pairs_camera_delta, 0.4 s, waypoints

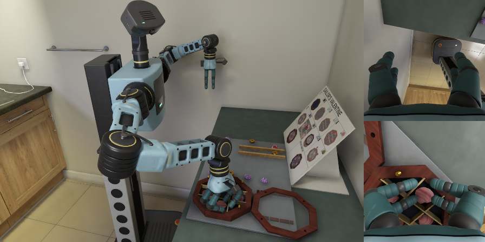R 136 289 836, 13 95 27, -89 24 -39, 18, tips 19 -18 107, 19 17 107, -19 20 109, -19 -21 109. L 153 -210 1404, 4 89 44, -11 45 -89, 112, tips 19 66 131, 19 -66 131, -19 -66 131, -19 66 131. Base. Camera 662, -4 -90 -44

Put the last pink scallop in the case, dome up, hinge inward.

R: position x=+0 y=+1 z=+0 grip=+10 thumb thumb_x=+0 thumb_y=-5 thumb_z=+1 index index_x=+0 index_y=+6 index_z=+2 middle middle_x=+0 middle_y=+3 middle_z=+0 ring ring_x=+0 ring_y=-1 ring_z=+0 | L: position x=+0 y=+0 z=+0 grip=-1 thumb thumb_x=+0 thumb_y=+0 thumb_z=+0 index index_x=+0 index_y=+0 index_z=+1 ring ring_x=+0 ring_y=+0 ring_z=+0 | base forward=+0 left=+0 turn_left=+0.0
